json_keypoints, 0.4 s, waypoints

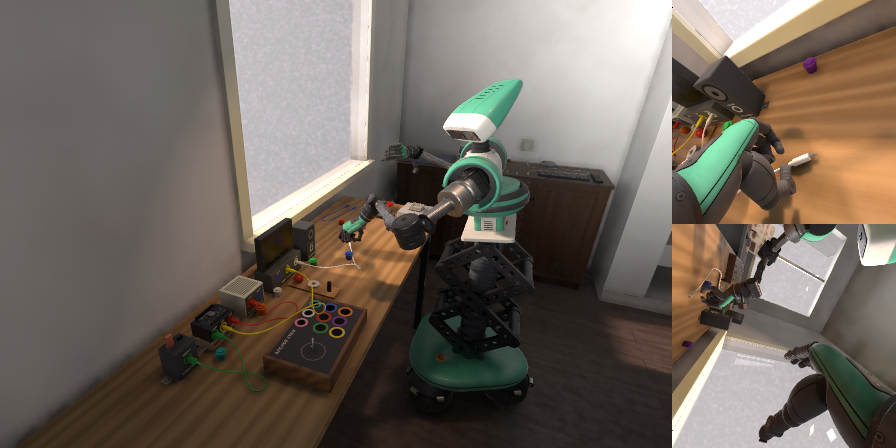R 514 -215 296, 85 51 -13, -44 82 35, 96, tips 15 -12 123, 21 106 124, 4 106 125, -13 107 122, -28 104 102. L 510 218 22, 3 -7 -100, -84 -54 1, 7, tips 17 -31 106, 18 -63 107, 7 -43 73, -10 -40 64, -22 -39 58. Base. Camera -35 1515 746, 39 -82 -41, -90 -43 0
{"right": {"points": [412.0, -276.2, 311.7, 539.4, -262.4, 275.2, 487.9, -166.7, 315.9], "thumb": [15.0, -12.1, 123.0], "index": [21.1, 105.7, 124.2], "middle": [4.0, 106.4, 125.3], "ring": [-12.5, 106.8, 121.6], "little": [-28.1, 104.4, 102.2]}, "left": {"points": [506.9, 225.9, 141.5, 498.7, 210.7, 22.0, 521.2, 225.2, 21.6], "thumb": [17.2, -31.4, 105.9], "index": [17.9, -63.0, 107.3], "middle": [6.5, -43.4, 73.2], "ring": [-9.6, -40.0, 63.8], "little": [-21.6, -39.5, 58.0]}, "base": [0.0, 0.0, 0.000]}

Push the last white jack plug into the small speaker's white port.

{"right": {"points": [411.8, -276.1, 312.4, 538.9, -262.5, 274.8, 487.7, -166.6, 315.2], "thumb": [14.9, -12.0, 123.1], "index": [21.1, 105.6, 124.3], "middle": [3.9, 106.3, 125.3], "ring": [-12.6, 106.7, 121.6], "little": [-28.2, 104.3, 102.2]}, "left": {"points": [506.7, 228.1, 141.3, 498.2, 212.5, 21.9, 521.1, 227.4, 21.4], "thumb": [17.3, -31.6, 105.9], "index": [18.7, -61.5, 107.8], "middle": [6.5, -43.3, 74.2], "ring": [-9.6, -40.0, 65.8], "little": [-21.1, -39.5, 59.1]}, "base": [0.1, 0.0, 0.000]}
